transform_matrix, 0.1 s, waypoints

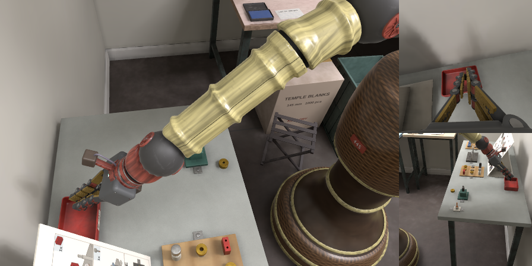R 992 -32 88, 66 -24 -71, -34 -94 -1, 5. Camera 869 346 748, -24 -57 -79, -94 34 4
matrix: 0.664 -0.344 0.664 0.992 -0.251 -0.939 -0.235 -0.032 0.705 -0.010 -0.709 0.088; gripper: 0.005

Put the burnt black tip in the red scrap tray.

matrix: 0.665 -0.343 0.663 1.015 -0.250 -0.939 -0.235 -0.038 0.704 -0.010 -0.710 0.046; gripper: 0.000
